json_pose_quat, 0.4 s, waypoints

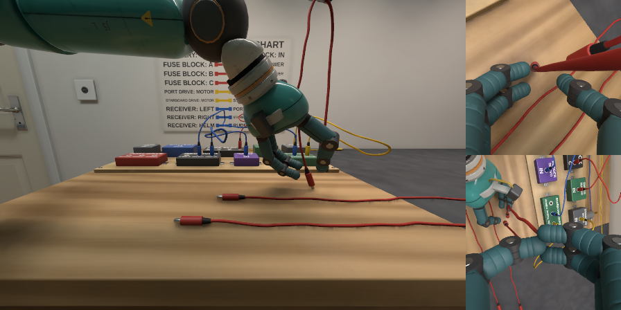R 464 -128 296, 40 13 -91, 92 -11 39, 0, tips 0 -6 129, 12 3 130, -12 4 130. L 442 -124 51, 23 -61 -76, -67 -66 33, 26, tips 0 22 146, 12 -21 147, -12 -21 146. Base. Head 0 13. Camera 191 0 125, 98 0 -22, 0 -100 0
{"right": {"position": [0.464, -0.128, 0.296], "rotation": [0.088, 0.718, 0.662, 0.197], "gripper": 0.000, "thumb": [0.000, -0.006, 0.129], "index": [0.012, 0.003, 0.130], "middle": [-0.012, 0.004, 0.130]}, "left": {"position": [0.442, -0.124, 0.051], "rotation": [0.266, 0.884, -0.314, 0.223], "gripper": 0.026, "thumb": [0.000, 0.022, 0.146], "index": [0.012, -0.021, 0.147], "middle": [-0.012, -0.021, 0.146]}, "base": [0.000, 0.000, 0.000], "head": [0.000, 0.219]}

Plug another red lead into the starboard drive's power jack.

{"right": {"thumb": [0.000, -0.002, 0.126], "index": [0.012, 0.001, 0.129], "middle": [-0.012, 0.001, 0.129]}, "left": {"position": [0.444, -0.120, 0.049], "rotation": [0.278, 0.884, -0.309, 0.214], "index": [0.012, -0.022, 0.146], "middle": [-0.012, -0.021, 0.147]}}
